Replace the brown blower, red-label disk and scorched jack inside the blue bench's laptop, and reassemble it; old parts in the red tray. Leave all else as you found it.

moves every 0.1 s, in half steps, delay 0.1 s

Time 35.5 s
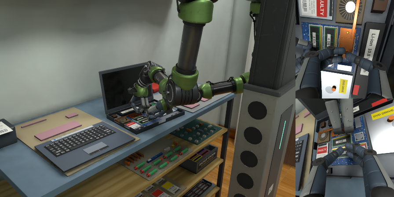C521 R503639556434566535568532566003t500489646i512509647m488509646e633584559 L488644571490596475430511570001t500510629i512493630m488489631e531585491

Rm500530507 L498500499
hold
L498498499
Lt500497499i500501500
L498498499t500496498i500502499m500505497
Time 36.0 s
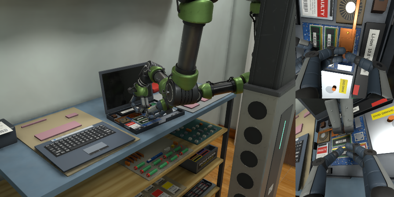C521 R503639556434566535568532566003t500489646i512509647m488509646e633584559 L488643571490596474430512570000t500509628i512494630m488490631e531585491

hold
Lt500495497i500502499m500506497
Lt500494497
Li500502499m500507496
Lt500493496m500508496
Li500502499
Rm500530508 Lt500492495i500502499m500509495
Lt500491495i500502499
Lt500491494m500510494
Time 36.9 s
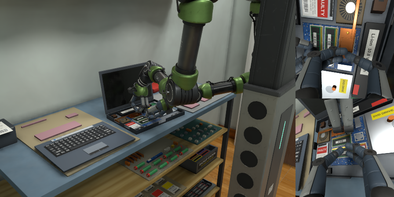C521 R503639556434566535568532566003t500489646i512509647m488509646e633584559 L488643571490596474430512570000t500509629i512498628m488490632e531585491

Rm500530507
Lt500490493i500503498m500511494
Rm500531507 L498496499
L498492499
L498486499
L498480499
Rm500532507 L498476499t500489493m500512493
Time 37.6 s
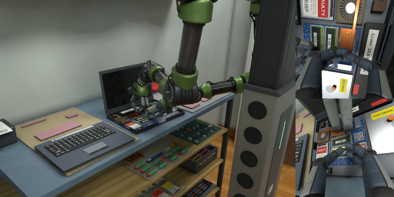C521 R503639556434566535568532566003t500489646i512509647m488508646e633584559 L488643571490596474430512570000t500509629i512499627m488490632e531585491

Lm500512493
Rm500532507 Lt500493496i500501500m500510494
Lt500495498i500503500
Rm500532507 Lt500494497i500504499m500504498
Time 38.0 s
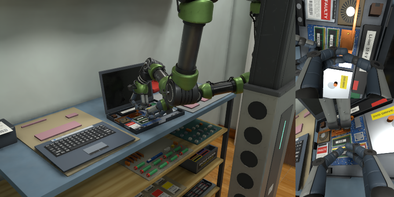C521 R503639556434566536568532566003t500489646i512509647m488509646e633584559 L488640571490596474430512570000t500504627i512498627m488497628e531585491

Lt500493495i500505498m500505497
Lt500493495m500506497
R498500499500500500500 Lt500493495i500505498
hold
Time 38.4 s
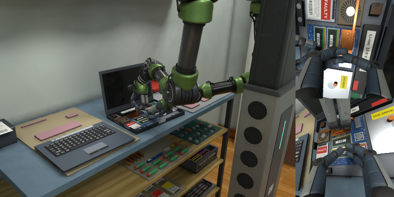C521 R503639556434566535568532566003t500489646i512509647m488509646e633584559 L488640571490596474430512570000t500503627i512498628m488497629e531585491

hold
R501508503 Lm500505497
Rm500524504 Lt500494495i500504498
Rm500522503
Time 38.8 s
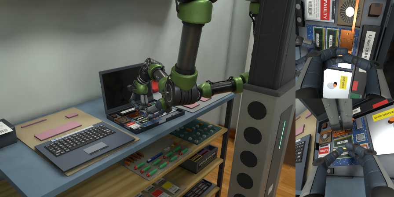C521 R502638556433566535567533566007t500489646i512509647m488516650e633584559 L488640571490596474430512570000t500503627i512498628m488498629e531585491

R507514503501500496500m500521503 Lt500499499i500499502m500500501
R511518504502500494500m500519503 L500498500501500498500t500515510i500485510m500484511
R511514504501502492500m500518503 L502494501500500494500t500533515i500465516m500466515
R511506504m500517503 L503492499501500492500t500538514i500461514m500462513
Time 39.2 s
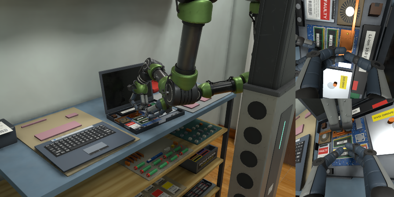C521 R502638556434566536568532566006t500489646i512509647m488515649e633584559 L488640571491596474430512570004t500511633i512490634m488489636e531585491

R510496502 L504490500501500492500t500528508
R508486501501500498500i500501500m500517503 L506490500502498490500t500513503
R509480504498500493500t500492500i500509500m500522501 L507488503503498488500t500511502
R510476508494498487500m500511499 L507488505503498488500t500511501
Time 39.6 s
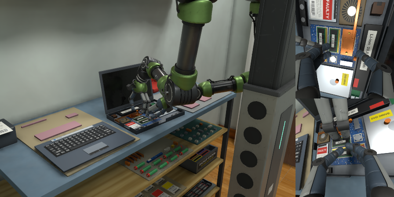C521 R503637557436568536569530566012t500489646i512510647m488525651e634584559 L489638571496597475430516570064t500539644i512457645m488457645e531585491

R519476518490496477500m500501498 L507488503501500486500t500505500
R532474528485494468500m500488497 L510484502501500486500t500499500i500501500m500501500
R546472537483494461500m500486497 L513482501502498484500
R558472544480494458500 L515482500502498484500
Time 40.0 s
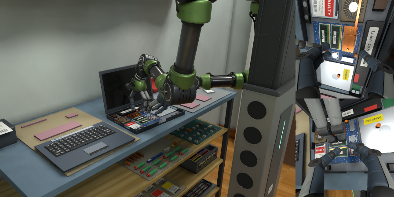C521 R507634560445578530571525565024t500481646i512518647m488526648e636583558 L490636572504597475431521570072t500546644i512457645m488457645e530585493

R567476554480492458500 L514486501502498484500
R574480559480492458500 L513488501501500486500
R578482565481492456500 L510488502503500488500
R580484565481494456500m500499500 L511488500502498490500
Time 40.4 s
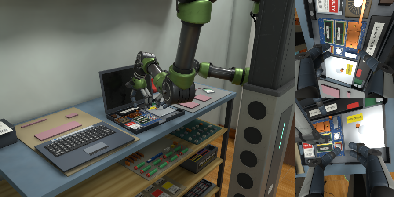C521 R519630569464592518573515566020t500481646i512518647m488519647e636583551 L492634572513596476433526569070t500545644i512457645m488457645e529585494

R581484568481494456500 L509490499502498490500
R581482566481494456500 L509492499501498492500
R571484560484494459500 L506492500501500492500
R556486548488496465500 L504494500500500494500
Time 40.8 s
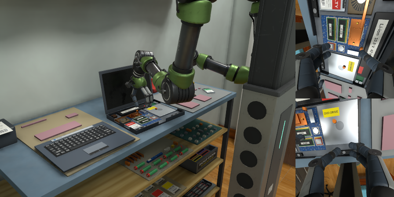C521 R532627580487599505573506568020t500481646i512518647m488518647e628585547 L494632573519596477434529569070t500545644i512457645m488457645e528584494

R537492532492498476500
L503498499
hold
hold
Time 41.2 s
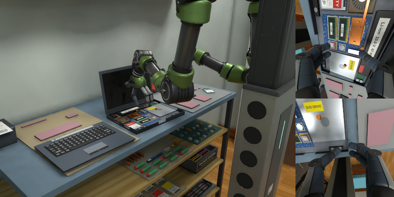C521 R539626585500600500572500569020t500481646i512518647m488518647e622586548 L494632573521595477435531569070t500545644i512457645m488457645e528584494

hold
hold
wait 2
R501500498 L503498497
R499500497
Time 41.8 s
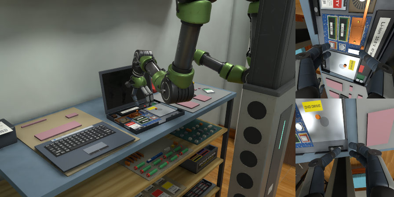C521 R539626585501600501572499569020t500481646i512518647m488518647e621586549 L494632573521595477435531569070t500545644i512457645m488457645e528584495

hold
L503498497
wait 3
L498506499
L496510499501500498500
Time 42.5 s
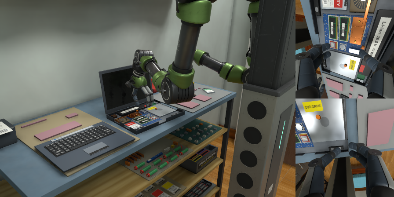C521 R539626585501600501572499569020t500481646i512518647m488518647e621586549 L495631573521595477435531569070t500545644i512457645m488457645e528584494

L496516499
L498518499
L500518500
L503516499
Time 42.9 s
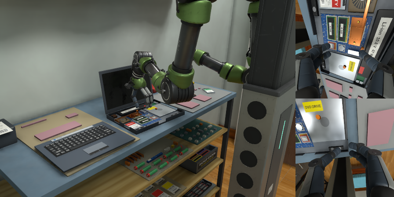C521 R539626585500600501572499569020t500481646i512518647m488518647e621586549 L494633573522595478435531569070t500545644i512457645m488457645e528584494

L503512499
L503508499
L501504498
L501502498
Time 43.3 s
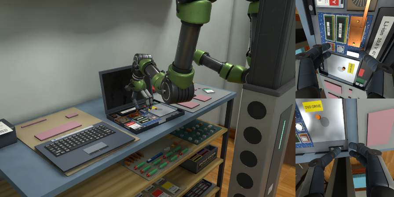C521 R539626585500600501572499569020t500481646i512518647m488518647e621586549 L494636573522595478435531569070t500545644i512457645m488457645e528584494

hold
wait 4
L501502496
L504500495
hold
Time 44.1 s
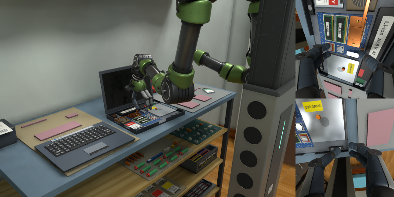C521 R539626585500600501572499569020t500481646i512518647m488518647e621586549 L494636573521595478435531569069t500544644i512457645m488457645e528584494

L507500494
L507500494
L509500493
hold
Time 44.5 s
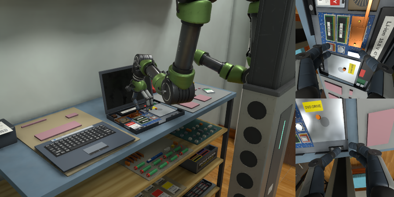C521 R539626585500600501572499569020t500481646i512518647m488518647e621586549 L495636572521595478435531569070t500544644i512457645m488457645e528585493

L507500494
L507500494
L507500494
L507498494
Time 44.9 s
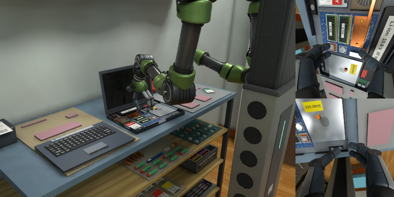C521 R539626585500600501572499569020t500481646i512518647m488518647e621586549 L496636571522595478435531569070t500544644i512457645m488457645e529585492

L506494496
L506488496
L503478497
L503472497
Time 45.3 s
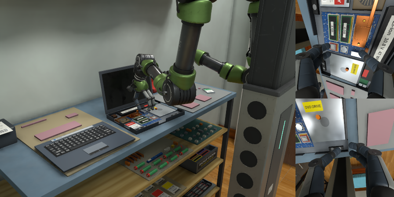C521 R539626585500600501572499569020t500481646i512518647m488518647e621586549 L497635571522595478435531569070t500544644i512457645m488457645e529585492

L501476498
L501486498
hold
hold
